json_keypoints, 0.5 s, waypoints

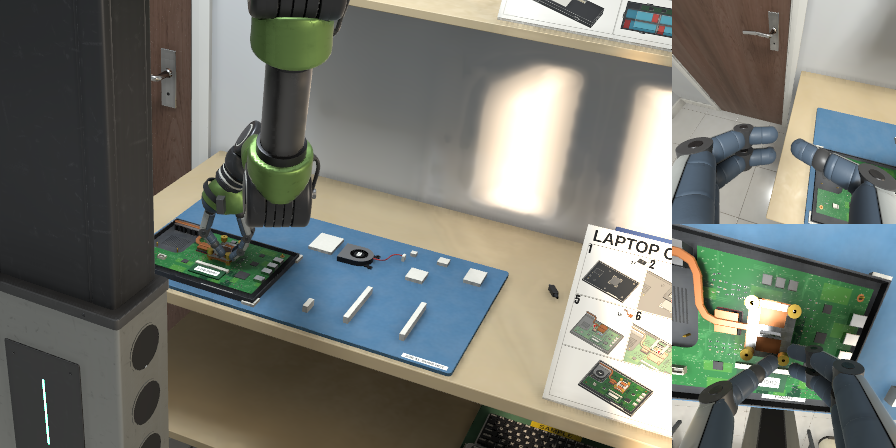R 442 69 900, 2 -7 -100, 29 -95 7, 10, tips 0 -15 146, 12 12 146, -12 12 146. L 461 371 1152, 71 15 -68, 18 -98 -2, 12, tips 0 15 129, 12 -14 130, -12 -14 131. Base. Camera -997 -737 1854, 82 33 -47, 41 -91 7
{"right": {"points": [439.6, 76.6, 1019.7, 437.5, 83.0, 899.0, 446.2, 54.7, 901.0], "thumb": [0.0, -15.0, 145.8], "index": [11.5, 12.0, 146.0], "middle": [-11.5, 11.6, 146.1]}, "left": {"points": [375.7, 353.3, 1233.7, 464.3, 355.0, 1151.2, 458.4, 386.9, 1151.9], "thumb": [0.0, 15.2, 129.3], "index": [11.5, -14.4, 130.1], "middle": [-11.5, -14.3, 130.5]}, "base": [0.0, 0.0, 0.000]}

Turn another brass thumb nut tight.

{"right": {"points": [434.4, 68.6, 1019.3, 426.2, 68.6, 898.7, 455.4, 68.1, 900.2], "thumb": [0.0, -14.0, 144.9], "index": [11.5, 12.2, 146.0], "middle": [-11.5, 11.6, 146.2]}, "left": {"points": [377.1, 353.9, 1234.9, 464.3, 355.4, 1150.9, 458.5, 387.4, 1151.8], "thumb": [0.0, 14.5, 129.1], "index": [11.5, -14.5, 130.1], "middle": [-11.5, -13.7, 130.4]}, "base": [0.4, -0.1, 0.000]}
